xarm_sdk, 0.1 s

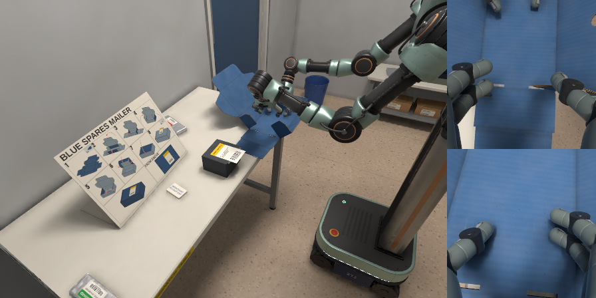R 565 -13 22, -1 67 -74, 99 12 10, 60, tips 0 -39 145, 12 37 147, -12 38 147. L 545 152 120, 5 -56 -83, -100 1 -7, 61, tips 0 40 146, 12 -38 146, -12 -38 146. Base. Camera 176 1077 750, 43 -64 -64, -86 -51 -6
right.set_servo_cartesian([565.4, -13.2, 22.4, 172.5, -41.5, 102.1])
right.set_gripper_position(402)
right.move_thumb(0.0, -39.1, 145.4)
right.move_index(11.5, 37.4, 146.7)
right.move_middle(-11.5, 37.8, 146.5)
left.set_servo_cartesian([545.0, 152.4, 120.2, -175.0, -33.6, -93.6])
left.set_gripper_position(409)
left.move_thumb(0.0, 39.9, 145.8)
left.move_index(11.5, -37.8, 146.5)
left.move_middle(-11.5, -38.0, 146.4)
base.move(0.0, 0.0, 0.0)

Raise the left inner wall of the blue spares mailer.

right.set_servo_cartesian([564.5, -13.9, 13.4, 171.4, -40.9, 102.9])
right.set_gripper_position(405)
right.move_thumb(0.0, -39.5, 145.7)
right.move_middle(-11.5, 38.1, 146.8)
left.set_servo_cartesian([535.8, 184.0, 131.8, -171.5, -27.8, -94.9])
left.set_gripper_position(410)
left.move_thumb(0.0, 40.2, 145.7)
left.move_index(11.5, -38.1, 146.5)
left.move_middle(-11.5, -38.3, 146.5)
